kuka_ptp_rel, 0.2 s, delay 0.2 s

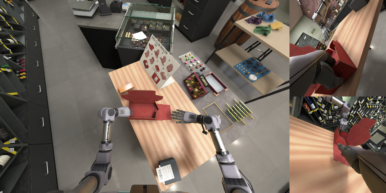R joints -11 33 103 73 -72 -69, 358 -308 926, 4 11 -99, 34 93 12, 29, tips 56 104 74, 30 143 97, 5 153 102, -20 145 97, -44 122 86. L joints -1 0 101 46 -83 -96, 424 137 922, 33 -14 -93, 3 99 -14, 12, tips 15 -34 125, 22 -61 126, 5 -61 125, -11 -40 67, -27 -37 59. Torso joints 639. Base. Head 0 66. Camera 219 0 1729, 41 0 -91, 0 -100 0

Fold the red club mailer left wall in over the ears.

R: PTP_REL {A1 0.01, A2 -0.05, A3 0.00, A4 -0.03, A5 -0.02, A6 0.00}
R: GRIP(29.7)
L: PTP_REL {A1 0.07, A2 -0.29, A3 -0.08, A4 -0.28, A5 0.13, A6 -0.23}
L: GRIP(0.0)
L: SET_thumb({thumb_x 0.4, thumb_y 0.4, thumb_z -1.2})
L: SET_index({index_x -0.1, index_y 1.4, index_z 0.1})
L: SET_middle({middle_x 0.0, middle_y 1.4, middle_z 0.1})
